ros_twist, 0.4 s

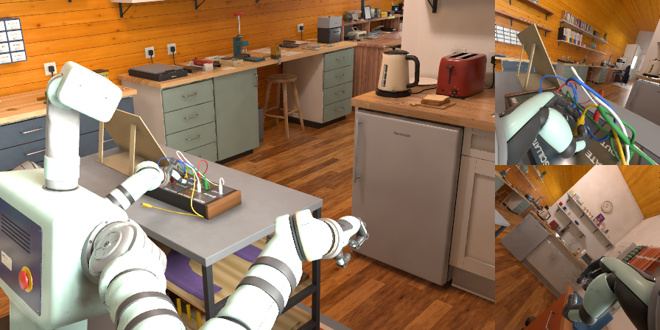R 389 -460 251, 50 0 -87, 87 0 50, 12, tips 14 22 90, 14 56 91, 6 37 62. L 665 407 73, 79 -25 -56, -34 -94 -7, 2, tips 15 -28 91, 16 -47 92, 5 -38 52. Base. Camera -329 -948 748, 64 68 -35, 72 -69 -4

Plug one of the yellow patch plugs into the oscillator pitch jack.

right_twist: {linear: {x: 0.000, y: -0.001, z: 0.000}, angular: {x: 0.00, y: 0.00, z: 0.00}}
right_gripper: {position: 0.013}
right_thumb: {thumb_x: 0.000, thumb_y: 0.000, thumb_z: 0.000}
right_index: {index_x: 0.000, index_y: 0.000, index_z: 0.000}
right_middle: {middle_x: 0.000, middle_y: 0.000, middle_z: 0.000}
left_twist: {linear: {x: -0.006, y: 0.004, z: -0.002}, angular: {x: 0.18, y: 0.07, z: 0.01}}
left_gripper: {position: 0.000}
left_thumb: {thumb_x: 0.002, thumb_y: -0.012, thumb_z: -0.010}
left_index: {index_x: 0.004, index_y: 0.010, index_z: -0.012}
left_middle: {middle_x: 0.000, middle_y: 0.000, middle_z: 0.000}
cmd_vel: {linear: {x: 0.000, y: 0.000}, angular: {z: 0.000}}
